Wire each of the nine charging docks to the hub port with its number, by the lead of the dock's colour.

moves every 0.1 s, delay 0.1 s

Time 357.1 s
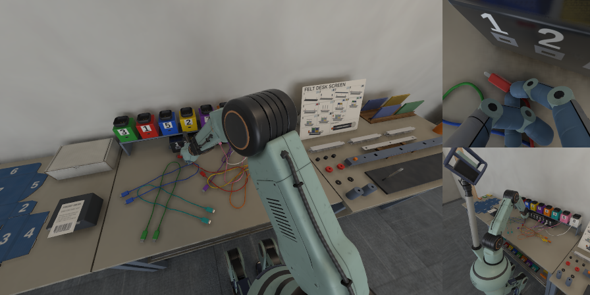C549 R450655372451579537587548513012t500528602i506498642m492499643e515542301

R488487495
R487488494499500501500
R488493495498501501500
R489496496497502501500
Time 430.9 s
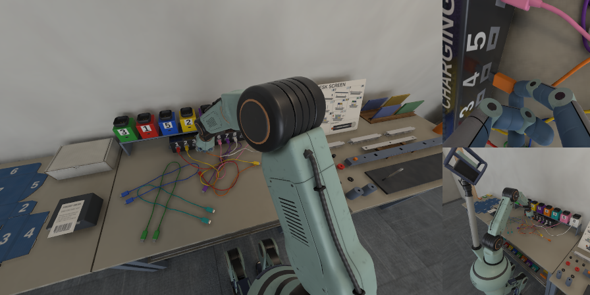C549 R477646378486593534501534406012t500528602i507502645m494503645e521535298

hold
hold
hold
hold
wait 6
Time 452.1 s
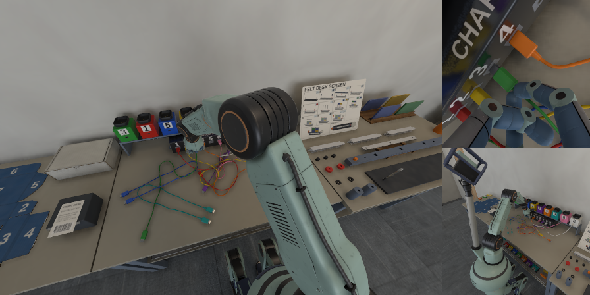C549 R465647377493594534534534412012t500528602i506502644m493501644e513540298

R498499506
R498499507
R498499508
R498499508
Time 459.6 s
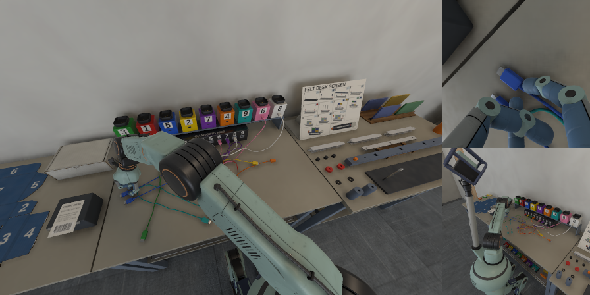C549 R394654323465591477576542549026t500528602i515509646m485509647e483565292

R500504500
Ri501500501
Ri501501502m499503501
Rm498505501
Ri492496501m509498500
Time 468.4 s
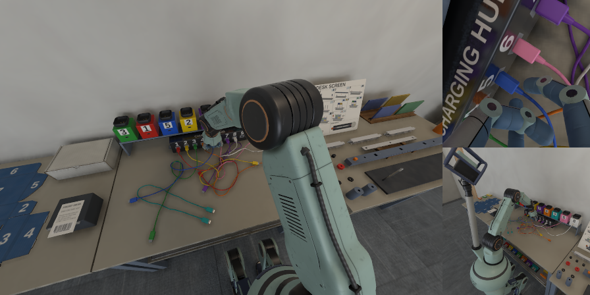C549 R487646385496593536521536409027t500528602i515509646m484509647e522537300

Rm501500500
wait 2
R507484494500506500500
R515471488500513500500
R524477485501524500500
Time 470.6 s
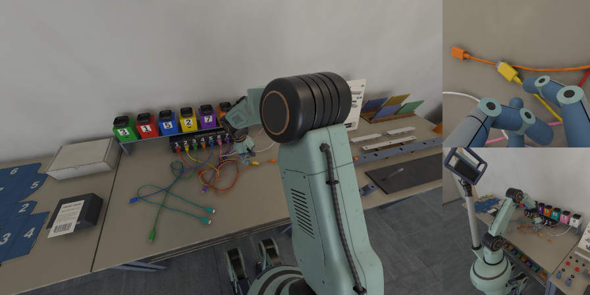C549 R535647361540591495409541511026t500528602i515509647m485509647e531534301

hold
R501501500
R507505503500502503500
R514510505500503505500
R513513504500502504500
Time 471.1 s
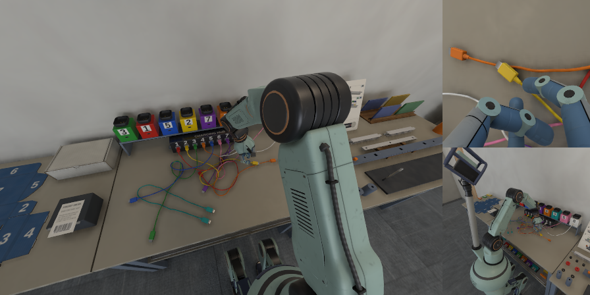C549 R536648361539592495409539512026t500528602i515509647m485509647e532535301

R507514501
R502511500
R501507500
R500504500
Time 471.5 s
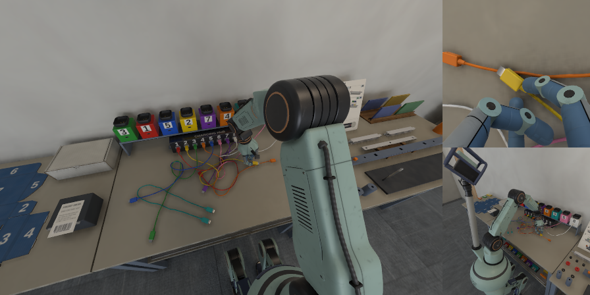C549 R539653362536593494408536514026t500528602i515509647m485509647e533537304

hold
hold
hold
Ri483490492m517490492
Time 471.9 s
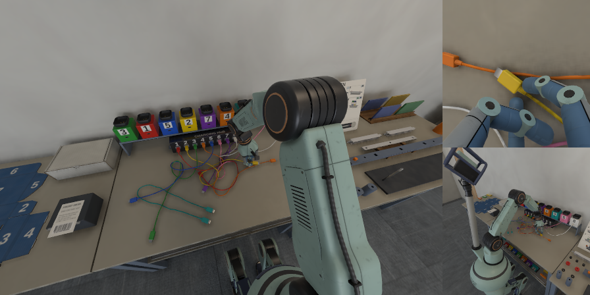C549 R539654362536593494408536514026t500528602i515509647m485509647e533537304

hold
hold
Ri480492487m520492488
Ri479494486m521494487
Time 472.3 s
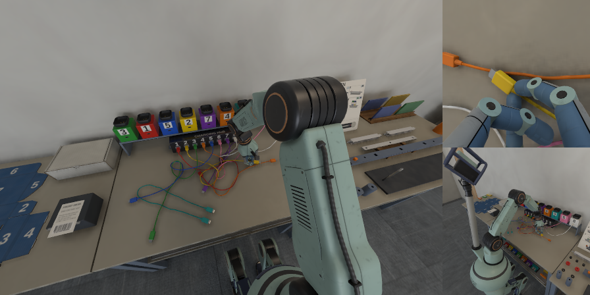C549 R539654362536593494408536514015t500528602i509501644m491501644e533537304

hold
Ri480497488m519497489
hold
hold
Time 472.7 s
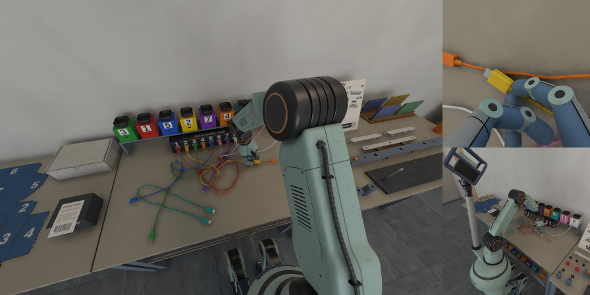C549 R539654362536593494408536514013t500528602i507498643m493499643e533537304

R514492498
R528485495
R541485492
R547488491
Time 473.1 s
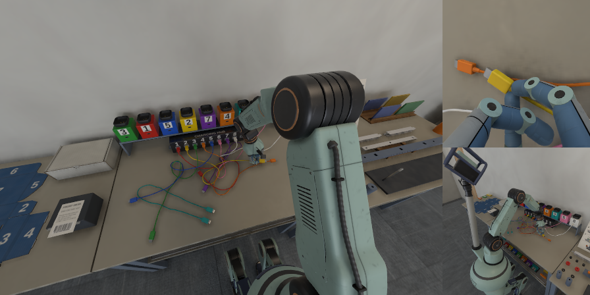C549 R547650361535593494408536514013t500528602i507498643m493499643e536534302

R542481491
R529471492
R504463496
R478461500500499500500
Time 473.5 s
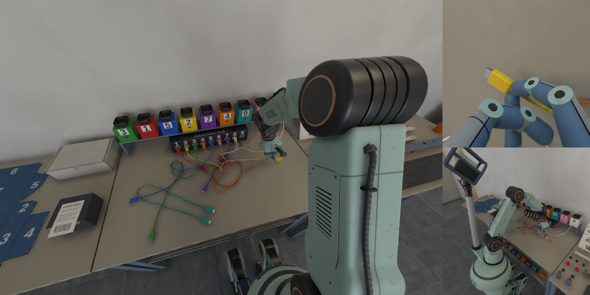C549 R562640357535593494408536514013t500528602i507498643m493499643e543527295

R462466503500491500500
R457475504500483500500
R456483504500478500500
R456488504500474500500
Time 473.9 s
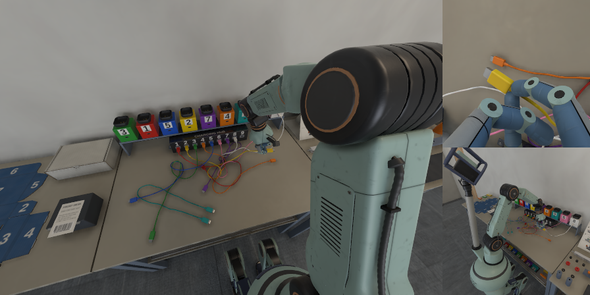C549 R546627359535594501407535498013t500528602i507498643m492498643e540522288

R457491504499471501500
R458492504499470501500
R459493504500470501500
R460494504500470501500
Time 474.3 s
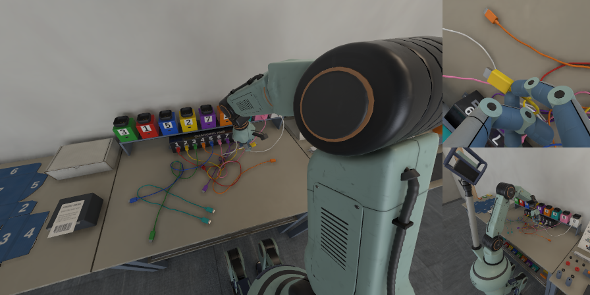C549 R527623361532594515416535458013t500528602i507498643m493498643e535520283

R461495504499468501500
R461495505499468501500
R461496506500469501500
R461497506500469501500
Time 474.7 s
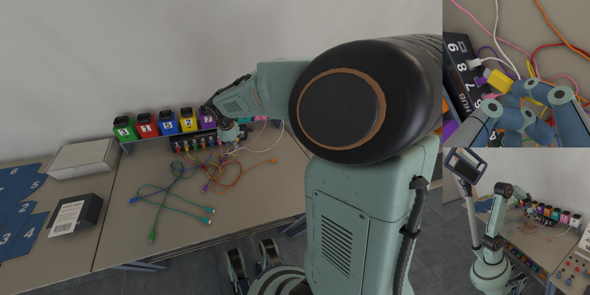C549 R508620364519594528449534421013t500528602i507498643m492498643e532519280

R460499506499469501500
R459500507499469501500
R457501509500470501500
R456502510500472501500
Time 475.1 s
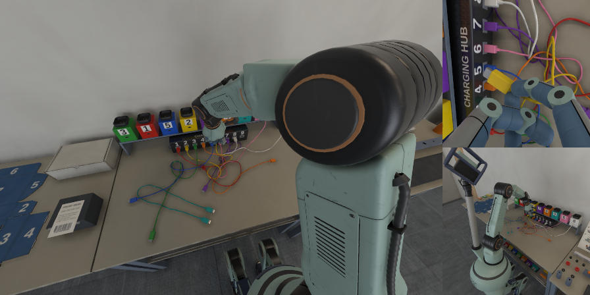C549 R492620367506594532484533407013t500528602i507498643m492498643e529520281

R455503512499474501500
R455504514499478500500
R456506518500486500500
R461507521500494501500
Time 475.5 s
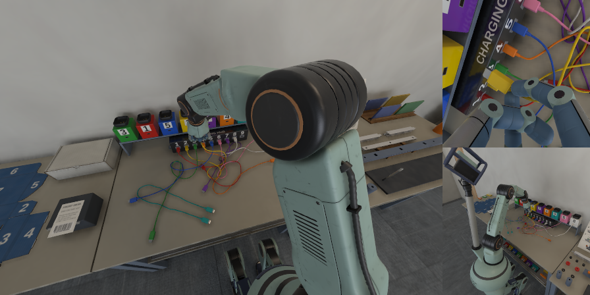C549 R472621372495595531518532407013t500528602i507498643m492498643e523526287

R472508523500498501500
R484507521
R493504513
hold
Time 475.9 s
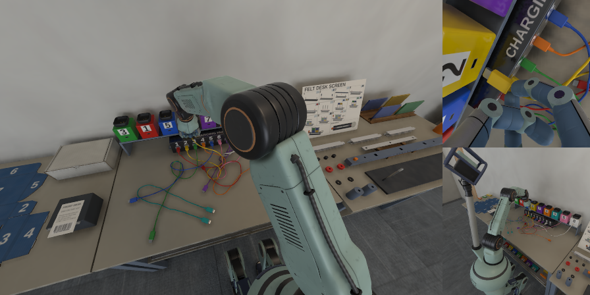C549 R461624381494595531520531407013t500528602i507498643m492498643e514536296

hold
hold
R500498505498500502500
R500497509496500503500
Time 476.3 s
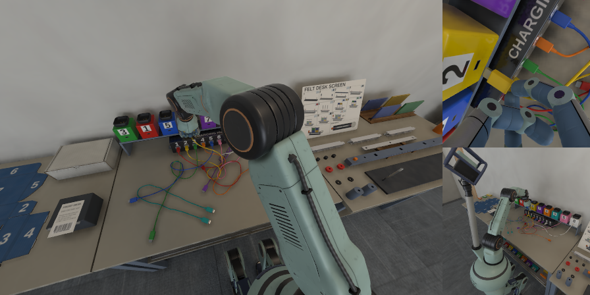C549 R461624383493595530520531407013t500528602i507498643m492498643e514538297

R500498508
R499499504
R498500503
R499500504
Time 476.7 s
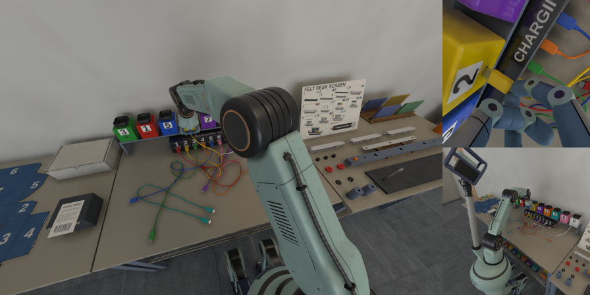C549 R461624385491596528520529406013t500528602i507498643m492498643e514540299

R499500505
R499499507
R498499508
R498499509
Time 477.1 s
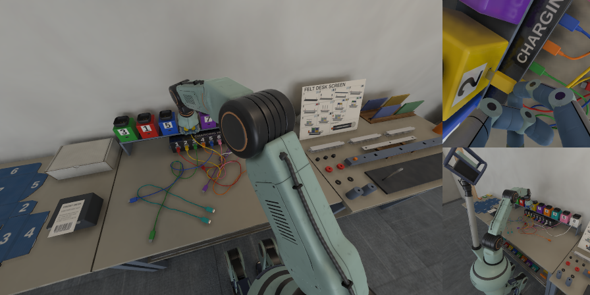C549 R460623387491596527520528406012t500528602i506502644m494503644e513541300

R498499509i482491487m517491488
R498499510
R498500510
R498499510
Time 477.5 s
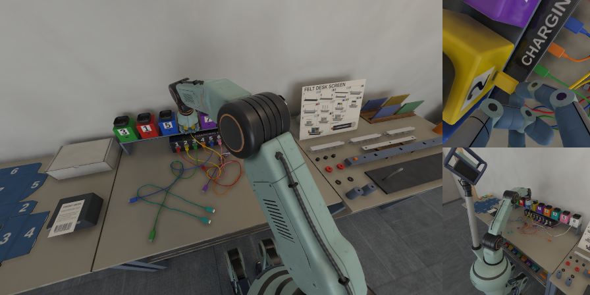C549 R460623389491596527520528406012t500528602i506503644m494504644e513543302

R499499510
R498500511
hold
R499501509
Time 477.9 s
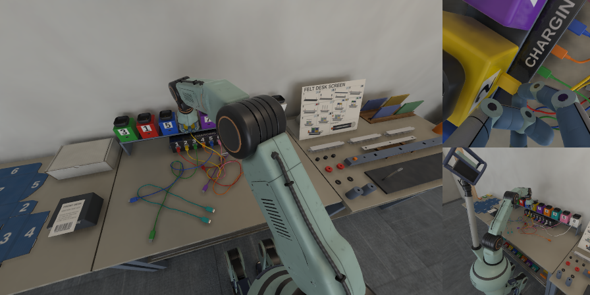C548 R459623390491596526520528406016t500528602i506508645m494508645e512546304

hold
hold
R501502500
R502503493
R502502494
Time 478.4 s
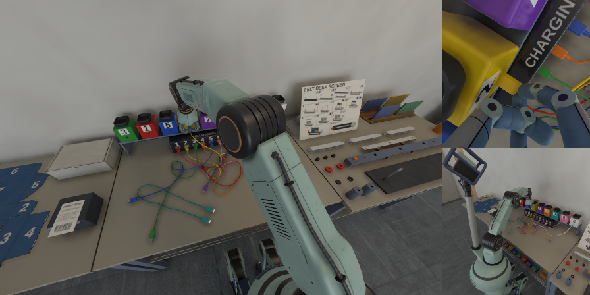C549 R460623390491596527520528406014t500528602i506506645m494506645e512545303

hold
hold
hold
Ri514508502m487507501
Ri513507501m489506499
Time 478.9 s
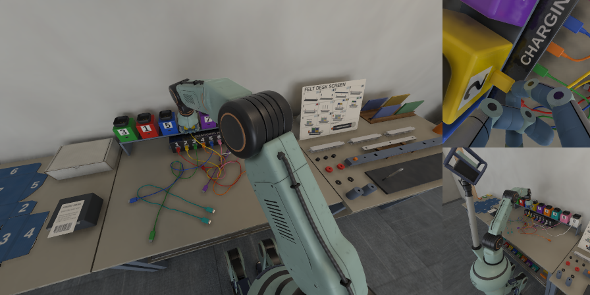C549 R460623387491596527520529406011t500528602i506499643m494499643e513542301

Ri513507501m489506499
R500500500i508506502m493506502
Ri500503502m499504503
Ri497502502m502502503
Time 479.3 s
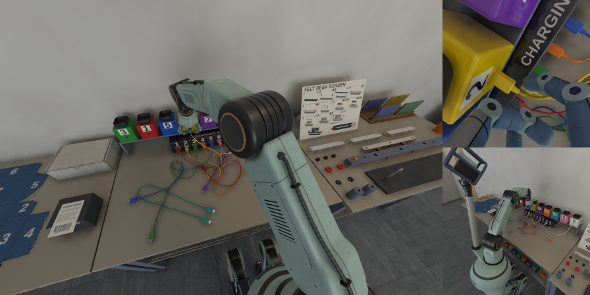C549 R460623388491596528519529406030t500528602i519508645m482507644e513542301

Ri496500501m503500502
hold
hold
Ri499500500m501500500
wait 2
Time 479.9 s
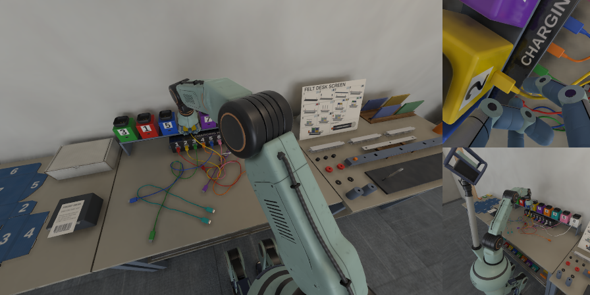C549 R460623388491596528519529406026t500528602i515508646m485508646e513542301

R507487494
R516475486502501500500
R529477476503502500500
R539489469504503500500
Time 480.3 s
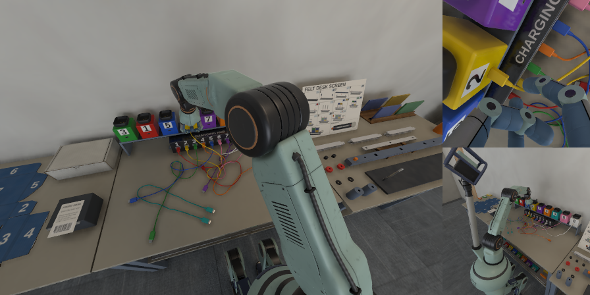C549 R465617384491595530519531407026t500528602i515509646m485508646e516537297

R544500466504503499500
R544506465504503499500
R543508466504504499500
R542508468503503499500
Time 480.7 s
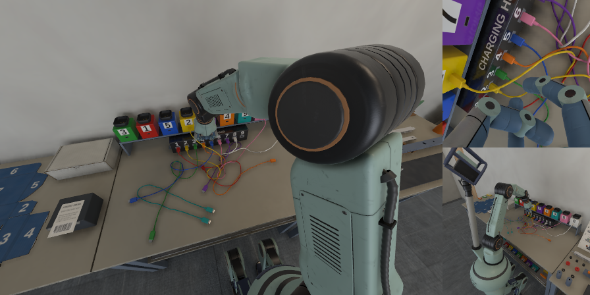C549 R483617369493593537514538408026t500528602i515509646m485508646e528521283

R537507471502502499500
R530506477502502499500
R517504487
hold
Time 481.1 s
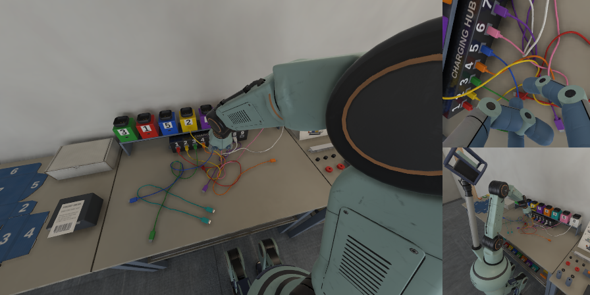C549 R498620358495591541512541410026t500528602i515509646m485508646e536514272

R500501500
hold
hold
B500502500
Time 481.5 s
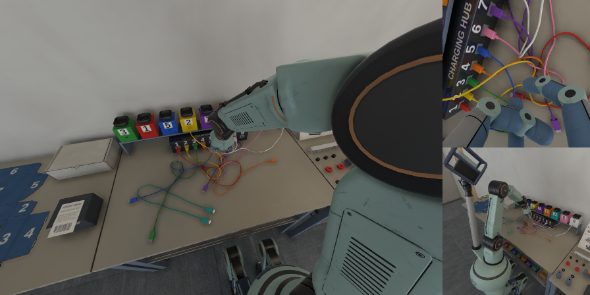C549 R498620358495591541512541410026t500528602i515509646m485508646e537513271

B500506500
B500512500
B500517500
B500520501
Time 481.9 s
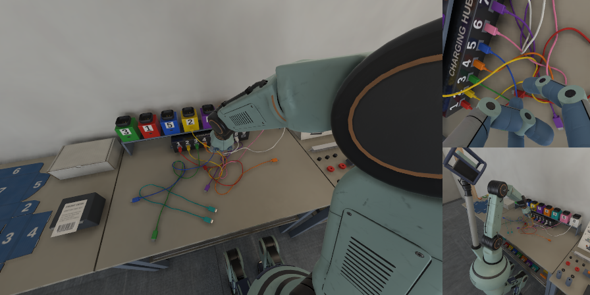C549 R498620358495591541512541410026t500528602i515509646m485508646e538513271

B500524501
B500528500
B499531500
B499533501
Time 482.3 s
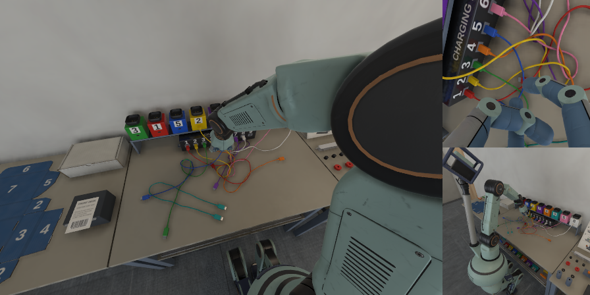C549 R498620358495591541512541410026t500528602i515509646m485508646e538513271

B500535501
B500536501
B500537500
B500537500
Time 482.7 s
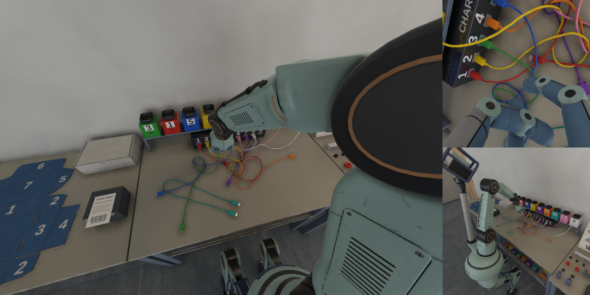C549 R498620358495591541512541410026t500528602i515509646m485508646e539513271

B500537501
B499536501
B499534501
B500532500
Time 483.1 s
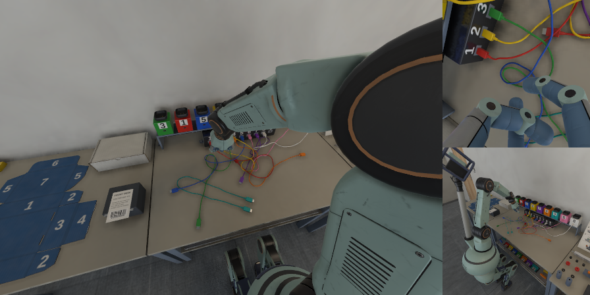C549 R498620358495591541512541410026t500528602i515509646m485508646e537513271

B500528500
B500525500
B500521501
B500518501
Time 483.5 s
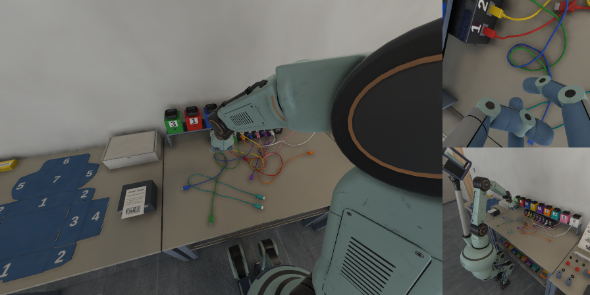C549 R498620358495591541512541410026t500528602i515509646m485508646e538513271

B500513500
B500508500
hold
hold
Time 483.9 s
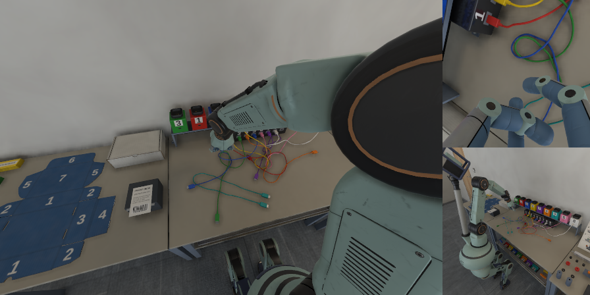C549 R499620358495591541512541410026t500528602i515509646m485508646e537513271

hold
hold
hold
R511504501503499498500
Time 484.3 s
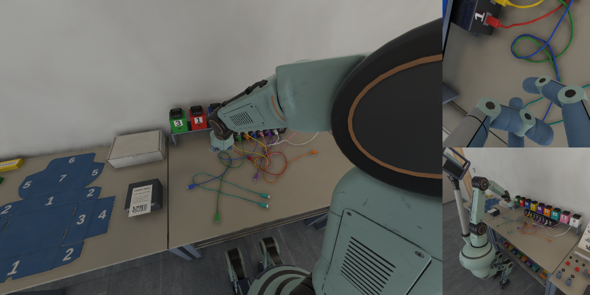C549 R498620358495591541512541410026t500528602i515509646m485508646e537513271

R522508501506497496500
R525509501507496495500
R523509501507495496500
R521508501507494497500
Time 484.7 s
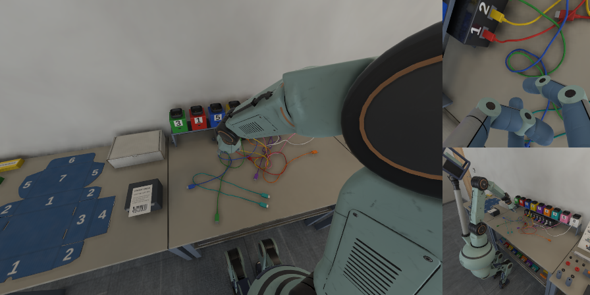C549 R507623358498588548518547414026t500528602i515509646m485508646e538513270

R519507501506493498500
R519507501505493498500
R519507501504493499500
R518507501502494500500
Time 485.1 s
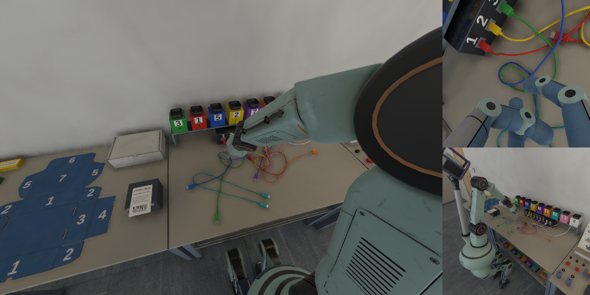C549 R515626359496583555528554421026t500528602i515509646m485508646e540512268

R518506501501494501500
R518506501501494501500
R518506502500494501500
R518507502499494501500
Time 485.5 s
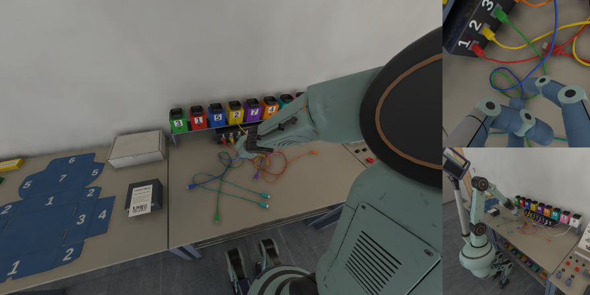C549 R523629359489582556535556424026t500528602i515509646m485508646e542512269

R519507502497494501500
R519506502495494501500
R519507503495494500500
R520509503494494499500
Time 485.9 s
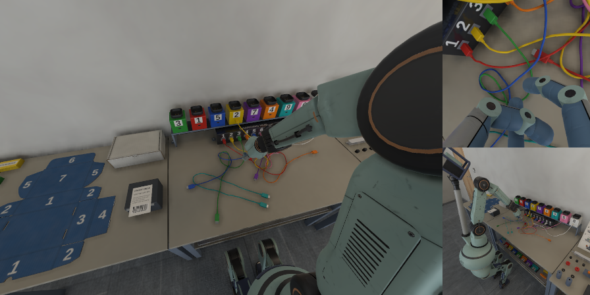C549 R531632360483585551541553426026t500528602i515509646m485508646e544513272

R520511503493494499500
R520516503492494499500
R518521503491494499500
R513525502491496499500
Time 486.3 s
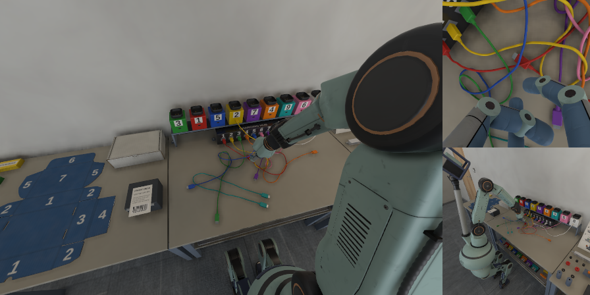C549 R539638361480590539548544424026t500528602i515509646m485508646e547516279

R508525502493499499500
R503516501
hold
hold
